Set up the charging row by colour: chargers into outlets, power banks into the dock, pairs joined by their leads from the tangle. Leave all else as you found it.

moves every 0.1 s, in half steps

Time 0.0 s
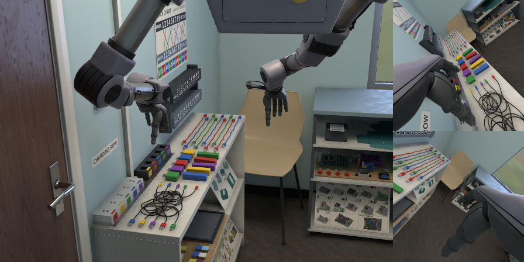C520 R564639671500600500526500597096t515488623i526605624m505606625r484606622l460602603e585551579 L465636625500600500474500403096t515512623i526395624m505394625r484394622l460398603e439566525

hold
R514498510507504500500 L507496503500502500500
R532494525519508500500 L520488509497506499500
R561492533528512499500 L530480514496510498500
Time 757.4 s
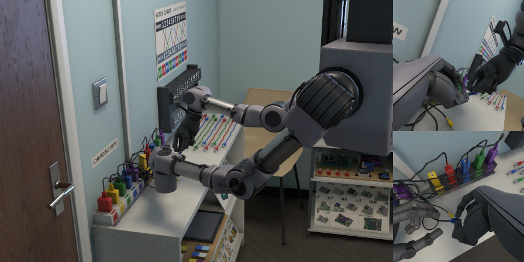C520 R480667660489578439459552575000t515534609i522554610m505545564r488542557l472540552e562622623 L473665650540531586575543449024t520472624i522434625m505434625r489468567l474468561e531641546

L516514518511480503500
L514512519512480504500
L514512519512480504500
L516510518513482501500
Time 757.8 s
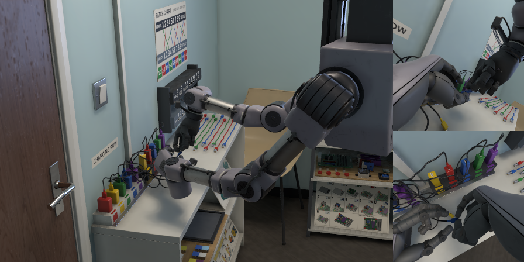C520 R480667660489578439459552575000t515534609i522554610m505545564r488542557l472540552e562622623 L476667655527525593580549464024t520472624i522434625m505434625r489468567l474468561e536643547

L515510516511482503500
L506506510
L502502503503496501500
hold
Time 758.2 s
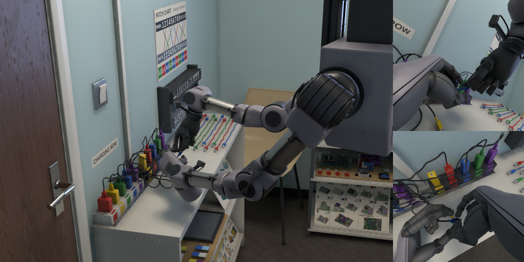C520 R480667660489578439459552575000t515534609i522554610m505545564r488542557l472540552e562622623 L478668657518520596582551474024t520472624i522434625m505434625r489468567l474468561e536643547

hold
Lt501494500i500507500
Lt502486499i498523491
Li498523490
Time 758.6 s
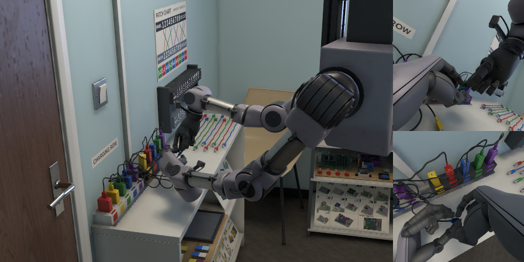C520 R480667660489578439459552575000t515534609i522554610m505545564r488542557l472540552e562622623 L478669657518520596582551474013t521466624i521443624m505434625r489468567l474468561e536643547

Lt501490499i499516491
Lt502484496i499518488
Lt503476493i499520486
Lt504469489i499520486
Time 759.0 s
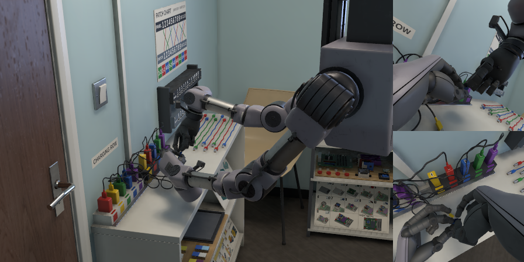C520 R480667660489578439459552575000t515534609i522554610m505545564r488542557l472540552e562622623 L478668657518520596582551474009t521466626i521452619m505434625r489468567l474468561e536643547

Lt505463484i499519486
Lt505459479
Lt505458478
hold
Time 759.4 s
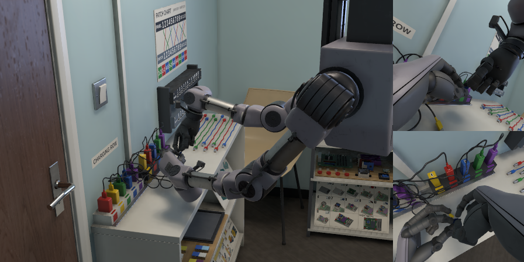C520 R480667660489578439459552575000t516534609i522555610m505545564r488542557l472540552e562622624 L478669657518520596582551474007t522463626i521450619m505434625r489468567l474468561e536643547

hold
hold
Rt500502499i500498498
Rt500499500i500499500
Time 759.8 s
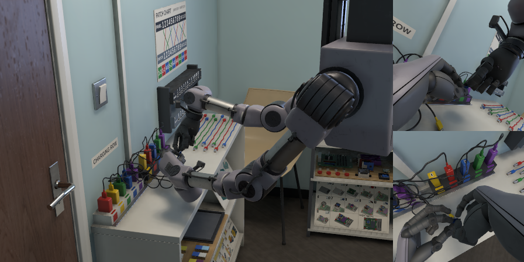C520 R480667660489578439459552575000t516535608i522555610m505545564r488542557l472540552e562622624 L478669657518520596582551474006t522462626i521449619m505434625r489468567l474468561e536643547

Ri500501500
Rt500499500
Rt500499500i500502500
Rt500498500i500502500
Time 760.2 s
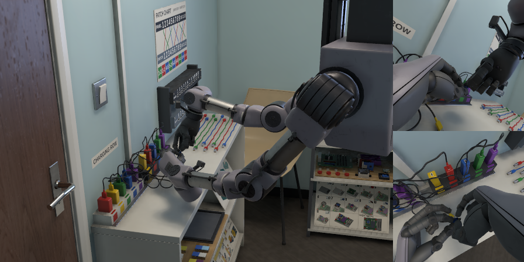C520 R480667660489578439459552575002t516534608i522556610m505545564r488542557l472540552e562622623 L478668657518520596582551474006t522462625i521449619m505434625r489468567l474468561e536643547

Rt500495500i500506500m500500501
Rt500494500i501508499m500499505r500499504l500499503 L500502500
Rt500497500i501506499m500499507r500499505l500499504
Rm500499507r500499506l500499505
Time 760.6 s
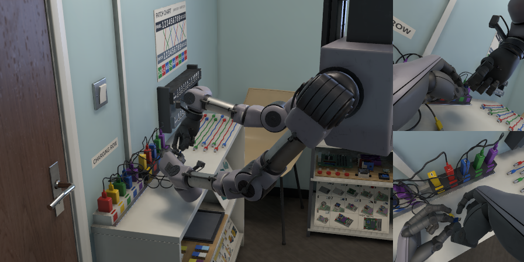C520 R480667660489578439459552575010t516529608i522563610m505544567r488541560l472539554e562622623 L478669657518520596582551474006t523462625i521448619m505434625r489468567l474468561e536643547

Rt500501500m500500505r500499505l500499504
Rl500499503
R501500502i500499500
R506498506r500500501
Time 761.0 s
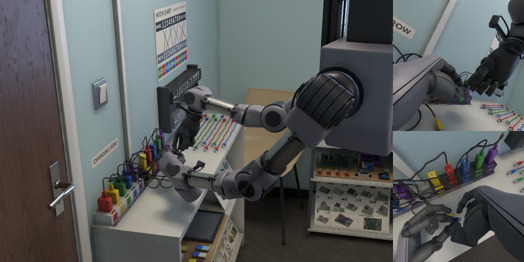C520 R480667660489578439459552575010t516529608i522564609m505544574r489540565l473538559e562622623 L478669657518520596582551474006t523462625i521448619m505434625r489468567l474468561e536643547

R513496509
R518494514
R527490523
R536480534
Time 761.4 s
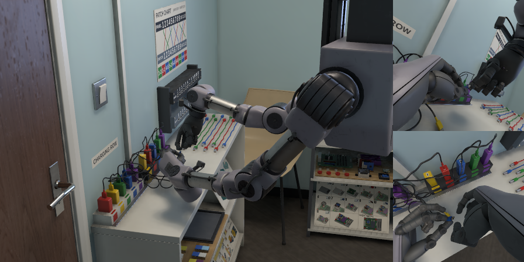C520 R484666663489578439459552575009t516529608i522563609m505544574r489540566l473538559e565624625 L478669657518520596582551474006t523462625i521448619m505434625r489468567l474468561e536643547

R531478530
R515488516
R502498503
hold
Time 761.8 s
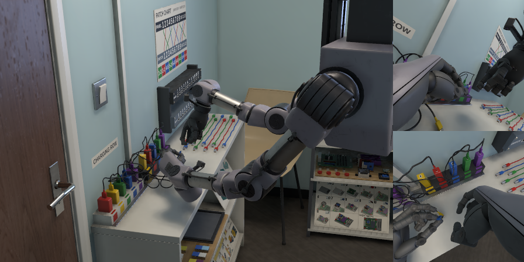C520 R488663668489578439459552575009t516529608i522563609m505544574r489540566l473538559e567625627 L478669657518520596582551474006t523462625i521448620m505434625r489468567l474468561e536643547

hold
hold
hold
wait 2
Lt499494497m500508500
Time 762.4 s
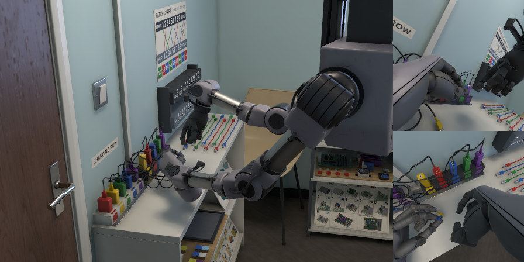C520 R488663668489578439459552575009t516529608i522563609m505544574r489540566l473538559e567625628 L478669657518520596582551474006t523462625i521448620m505434625r489468567l474468561e536643547

Lt499491495m500514499
Lt500487492i498521486
Lt503475488i499514490
Lt505464483i499512492
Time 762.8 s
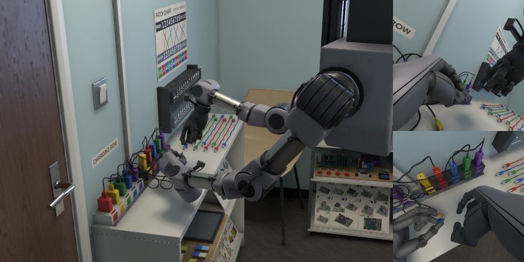C520 R488663668489578439459552575009t516529608i522563609m505544574r489540566l473538559e567625628 L478669657518520596582551474004t521470625i520457615m505447624r489468567l474468561e536643547

Lt506456479
hold
hold
hold
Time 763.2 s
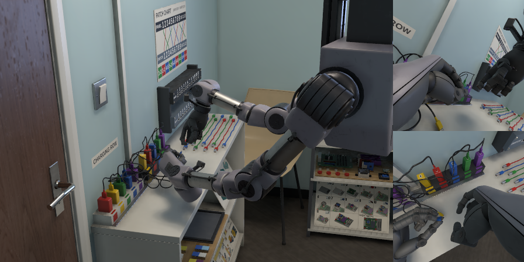C520 R488663667489578439459552575009t516529608i522563609m505544574r489540566l473538559e567625628 L478669657518520596582551474000t522464624i521450618m505448624r489468567l474468561e536643547

hold
hold
R495498492497500502500 L505498492496504509500
R491494482492502503500 L508496483493508519500
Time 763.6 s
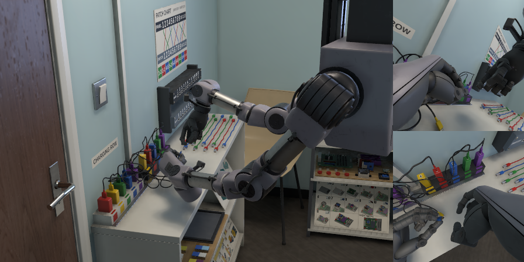C520 R487663667488578438459553574009t516529608i522563609m505544574r489540566l473538559e567625627 L478669657519521596580553473000t523463624i521450619m505448624r489468567l474468561e536643547

R487492475490502504500 L512496471488512526500
R485490472490500504500 L511496465486512530500
R483488468489500505500 L509500459482512532500
R481486467489500505500 L508502452481510533500
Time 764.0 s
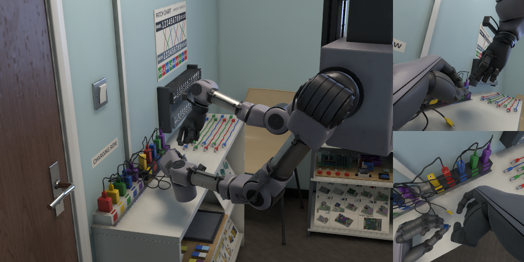C520 R484660661486573433458557570009t516529608i522563609m505544574r489540566l473538559e566625626 L480668649521535591565565460000t523463624i521450619m505448624r489468567l474468561e542648543

R480486465487500506500 L505502447477506531500
R479486463487500506500 L500504443474504530500
R479484463487500506500 L496504441474502530500
R479484463487500506500 L494504438473502529500
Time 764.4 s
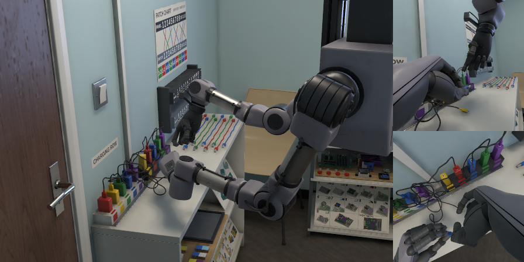C520 R480657653483566426455561565009t516529608i522563609m505544574r489540566l473538559e564624624 L480670637514555582548569446000t523463624i521450619m505448624r489468567l474468561e549653537

R481484462484500505500 L493504436473500529500
R481484462484500505500 L492504434471498530500
R480484461487500506500 L492504432470496528500
R480484461487500506500 L491502430470494528500
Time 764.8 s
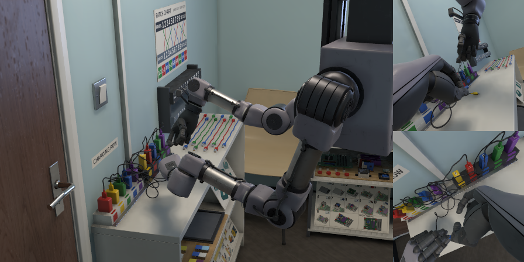C520 R476653645481557420453566558009t516529608i522563609m505544574r489540566l473538559e563624621 L478671623499572569535565433000t523463624i521450619m505448624r489468567l474468561e554656532

R480484461486500504500 L490500428470494528500
R481484462486500504500 L491500430472496527500
R481484462485500507500 L491500430471498530500
R481484462485500507500 L493500429471498530500
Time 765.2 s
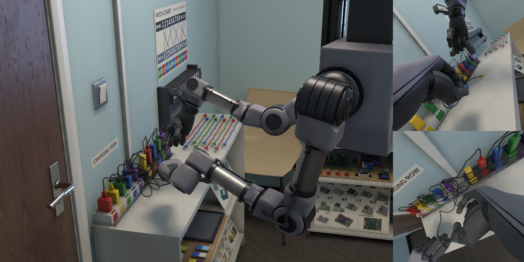C520 R471650636479548415450570552009t516529608i522563609m505544574r489540566l473538559e562623619 L476672607481583553524556421000t524463624i521449619m505448624r489468567l474468561e560658526

R481484462486500504500 L497498428470498528500
R481484462486500504500 L498498433472500527500
R482484464487500506500 L498498433470502528500
R484486467489500505500 L499498434470504528500
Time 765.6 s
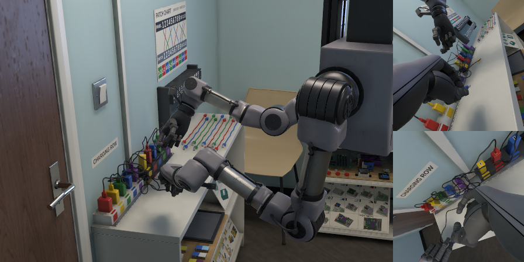C520 R467646628478538410448573544009t516529608i522563609m505544574r489540566l473538559e561623616 L474671591463586535514542410000t524463624i521449619m505448624r489468567l474468561e565659521

R487486472488500503500 L502496435471504525500
R487486475489500502500 L501494438472502523500
R490488476492500503500 L502492447477502519500
R492490479492500503500 L503494460481502514500
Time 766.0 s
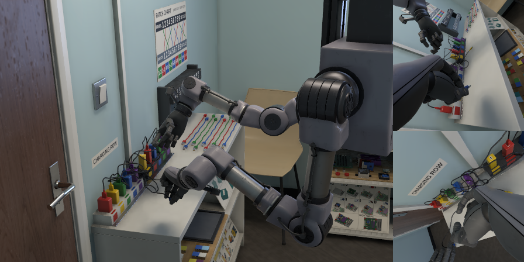C520 R465643622477531408446575539009t516529608i522563609m505544574r489540566l473538559e560622615 L474670577449584519506525403000t524463624i521449619m505448624r489468567l474468561e568660517

R495496489 L502496477489502509500
L500500493
hold
hold
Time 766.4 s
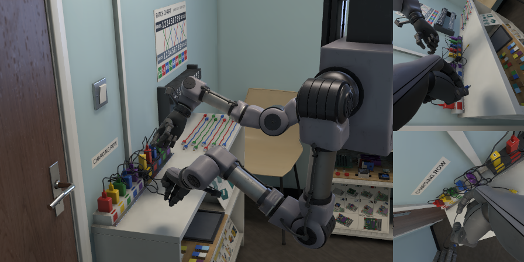C520 R464642621477529407446575537009t516529608i522563609m505544574r489540566l473538559e560622614 L474670574446583515504521402000t524463624i521449619m505448624r489468567l474468561e569660516

hold
hold
B503497497
B510490493
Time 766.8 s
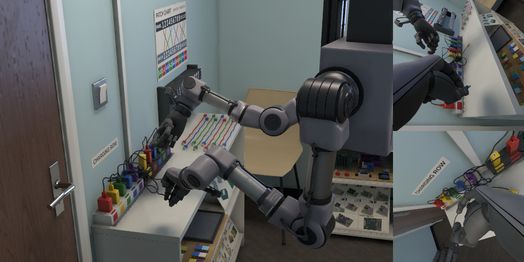C520 R464642621476529407446576537009t516529608i522563609m505544574r489540566l473538559e560622615 L474670575446583515504521402000t524463624i521449619m505448624r489468567l474468561e569660516

B517481488
B524473484
B530465479
B534460476
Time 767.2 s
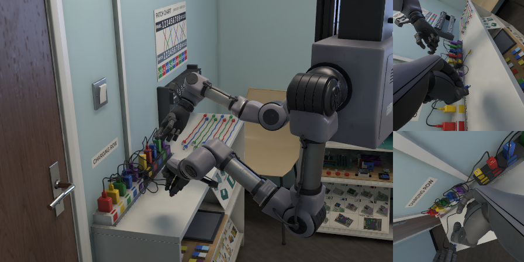C520 R466642642472529408448575540009t516529608i522563609m505544574r489540566l473538559e561622631 L474670594447583518500521402000t524463624i521449619m505448624r489468567l474468561e566660532

B538455473
B542451470
B545448468
B546446467
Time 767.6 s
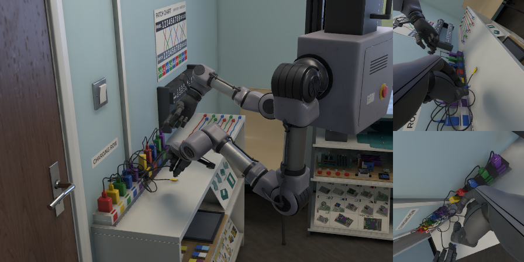C520 R472642680465529411451575544009t516529608i522563609m505544574r489540566l473538559e566622661 L476670632448583522491521403000t524463624i521449619m505448624r489468567l474468561e562660562

B546446467
B544449468
L501500497 B542451470
B538455473
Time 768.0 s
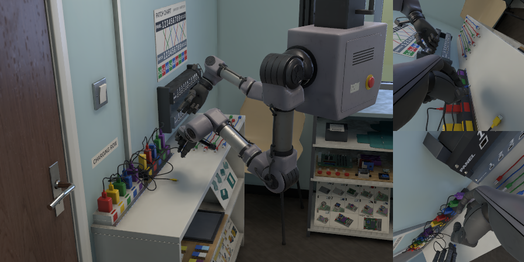C520 R483642722456529415456575548009t516529608i522563609m505544574r489540566l473538559e574622693 L482670674451583527482521404000t524463624i521449619m505448624r489468567l474468561e561660595

R501500497 B535460476
B530466479
B524472482
B518478486
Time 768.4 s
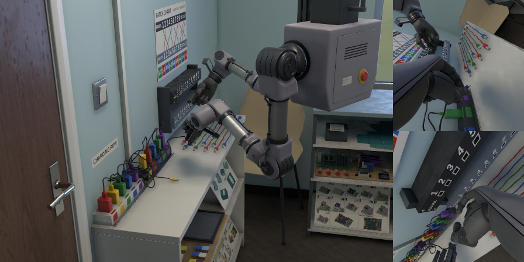C520 R492642749451529418459575551009t516529608i522563609m505544574r489540566l473538559e582622715 L488670702453583530476521405000t524463624i521449619m505448624r489468567l474468561e562660618

B512486491
hold
hold
hold
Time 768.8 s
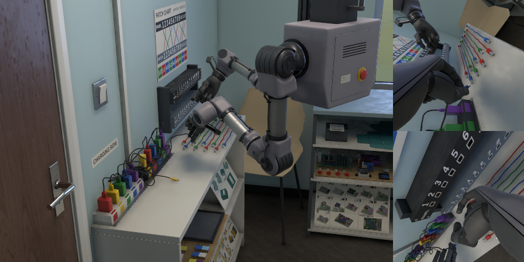C520 R495642755450529419460575552009t516529608i522563609m505544574r489540566l473538559e584622720 L490670708453583531475521406000t525463624i521449619m505448624r489468567l474468561e563660624

hold
hold
hold
hold
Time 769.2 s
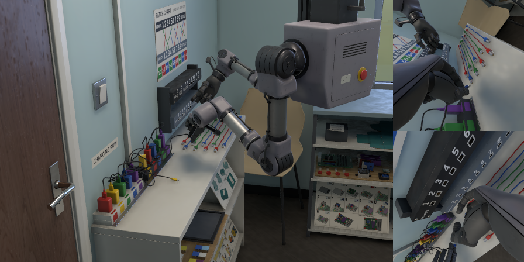C520 R495642755450529419460575552009t516529608i522563609m505544574r489540566l473538559e584622720 L490670708453583531474521406000t525463624i521449619m505448624r489468567l474468561e563660623

hold
hold
R496510493498500501500 L482492490495496508500
R491522486495500503500 L466484479490492514500
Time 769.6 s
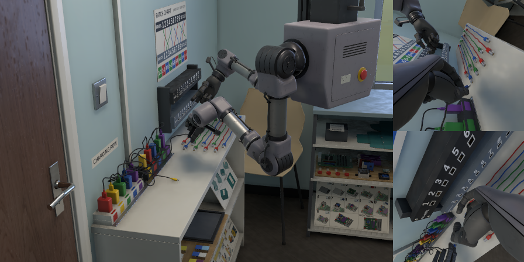C520 R494642755450529419459575552009t516529608i522563609m505544574r489540566l473538559e584622719 L489669707451582530475519405000t525463624i521449619m505448624r489468567l474468561e562660623

R487530480490500504500 L449474468484486520500
R486532478490500504500 L443468462482484523500
R487538475490502504500 L438462458481482526500
R486542474490502506500 L439460456481480526500
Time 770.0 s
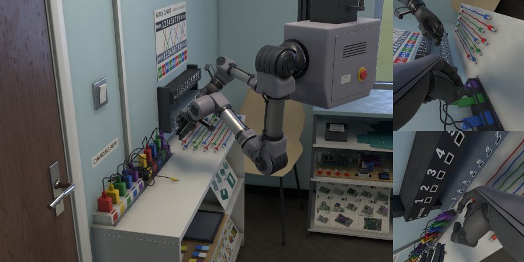C520 R492649750449522417458578547009t516529608i522563609m505544574r489540566l473538559e584624718 L477663699437576514483505401000t525463624i521449619m505448624r489468567l474468561e558660625

R485542472488502507500 L441460455483478525500
R486540474489500505500 L440462457482478523500
R487536475490500504500 L437478464483480522500
R486532478490502504500 L436494474487482520500
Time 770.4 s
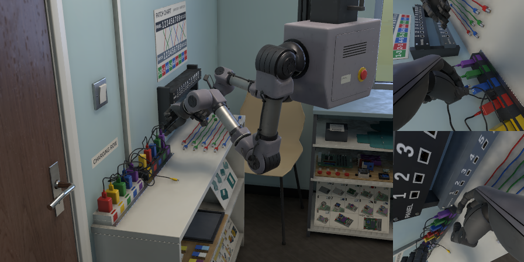C520 R489657744448513416455579540009t516529608i522563609m505544574r489540566l473538559e584626716 L464655689424565495499491400000t525463624i521449619m505448624r489468567l474468561e551660626

R490528480492502503500 L450516489
R493522485495502503500 L469528503498496504500
R497512492 L484522505
hold
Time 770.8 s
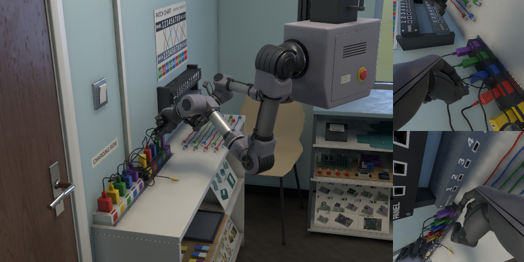C520 R487662741446508416453580538009t516529608i522563609m505544574r489540566l473538559e584626715 L456659688421561489505487401000t525463624i521449619m505448624r489468567l474468561e547660624

R500500500
hold
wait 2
L499510503
L499520506499500498500
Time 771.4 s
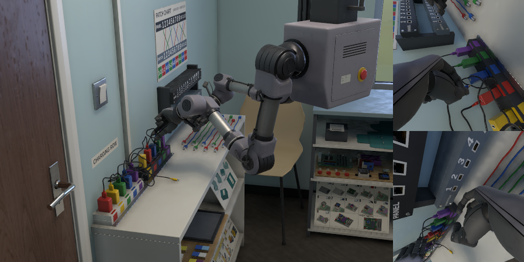C520 R487662741446508416453580538009t516529608i522563609m505544574r489540566l473538559e584626715 L456660688421561489504488401000t525463624i521449619m505448624r489468567l474468561e547660623

L499524506
L499522506499500498500
L499522506498498497500
L497522507
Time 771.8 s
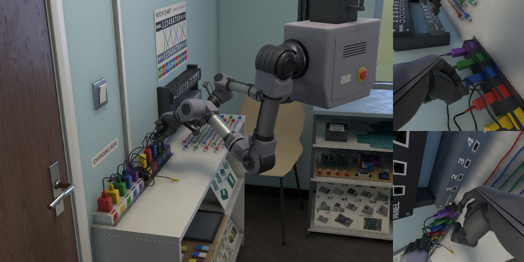C520 R487662741446508416453580538009t516529608i522563609m505544574r489540566l473538559e584626715 L455664689422561488505487401000t525463624i521449619m505448624r489468567l474468561e548660624

L500514514
L506506520
L508500524
L506500525
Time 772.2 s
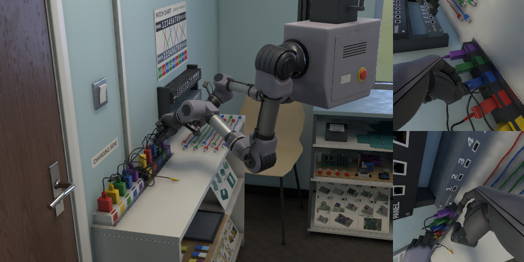C520 R487662741446508416453580538009t516529608i522563609m505544574r489540566l473538559e584626715 L456667693423562487505486401000t525463624i521449619m505448624r489468567l474468561e549659628

L506500525
L507498522
L504490514
L500482504
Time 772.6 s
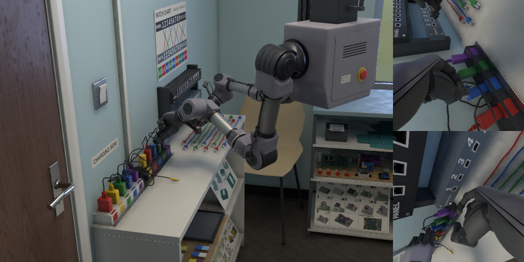C520 R487662741446508416453580538009t516529608i522563609m505544574r489540566l473538559e584626715 L457666697423562487505486401000t525463624i521449619m505448624r489468567l474468561e551659633

L496478498
L493478497
L490486495
L484494493
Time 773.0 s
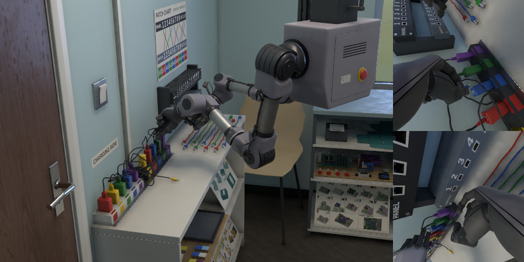C520 R487662741446508416453580538009t516529608i522563609m505544574r489540566l473538559e584626715 L456662697423562487505486401000t525463624i521449619m505448624r489468567l474468561e548658633

L483498492
L483498492
hold
L494500499
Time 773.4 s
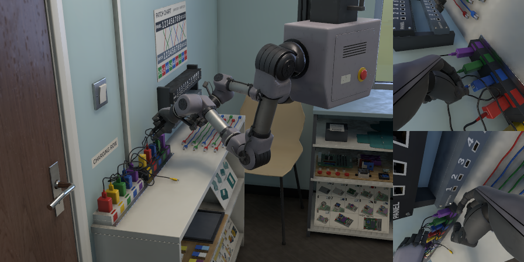C520 R487662741446508416453580538009t516529608i522563609m505544574r489540566l473538559e584626715 L453661695423562487505486401000t525463624i521449619m505448624r489468567l474468561e545658631

hold
L500500500
hold
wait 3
L494506499498502501500
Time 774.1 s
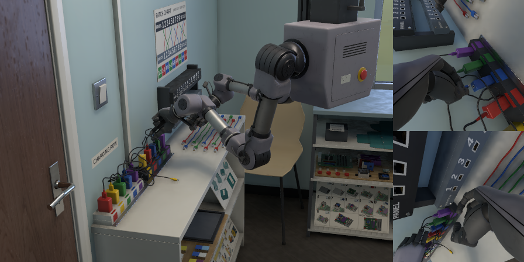C520 R487662741446508416453580538009t516529608i522563609m505544574r489540566l473538559e584626715 L453662695423562487505486401000t525463624i521449619m505448624r489468567l474468561e545658631

L489510497497504499500
L489508497
hold
hold
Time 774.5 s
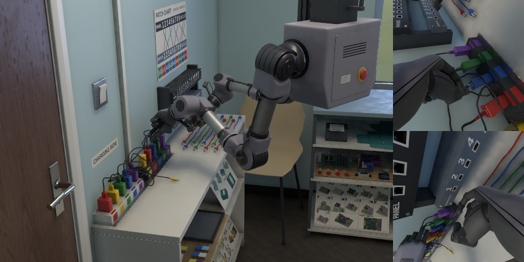C520 R487662741446508416453580538009t516529608i522563609m505544574r489540566l473538559e584626715 L451663695423562488503485401000t525463624i521449619m505448624r489468567l474468561e543658629

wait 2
L500500500
hold
L500500500498498501500
L498502501494490501500
